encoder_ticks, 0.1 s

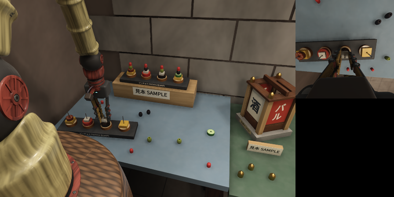R joints -21 36 41 87 0 16 9, 521 191 77, 1 0 -100, 20 -98 0, 24. Torso joints 416. Base. Camera -76 -282 685, 75 32 -58, 36 -93 -5
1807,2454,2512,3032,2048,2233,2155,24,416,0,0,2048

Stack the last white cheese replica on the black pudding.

1807,2462,2513,3028,2047,2231,2150,37,416,0,0,2048
